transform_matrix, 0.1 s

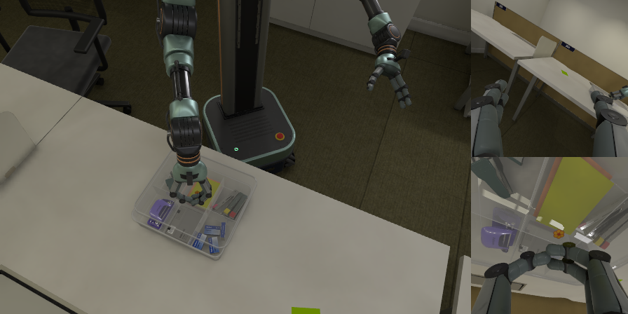R 629 -428 823, 35 -12 -93, 25 97 -3, 0, tips 0 -7 128, 12 3 129, -12 3 130. L 510 255 897, 88 -46 -14, -36 -83 43, 126, tips 0 75 145, 12 -74 147, -12 -74 147. Camera 1078 -468 1756, -50 19 -85, 34 94 1
right matrix: -0.901 0.250 0.354 0.629 0.221 0.968 -0.120 -0.428 -0.373 -0.030 -0.928 0.823; gripper: 0.000; thumb: 0.000 -0.007 0.128; index: 0.012 0.003 0.129; middle: -0.012 0.003 0.130
left matrix: 0.315 -0.363 0.877 0.510 0.324 -0.827 -0.459 0.255 0.892 0.429 -0.143 0.897; gripper: 0.126; thumb: 0.000 0.075 0.145; index: 0.012 -0.074 0.147; middle: -0.012 -0.074 0.147

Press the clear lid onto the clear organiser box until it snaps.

right matrix: -0.901 0.250 0.354 0.639 0.221 0.968 -0.121 -0.436 -0.373 -0.031 -0.927 0.823; thumb: 0.000 -0.007 0.129; index: 0.012 0.004 0.130
left matrix: 0.314 -0.364 0.877 0.511 0.323 -0.827 -0.459 0.255 0.892 0.428 -0.143 0.897
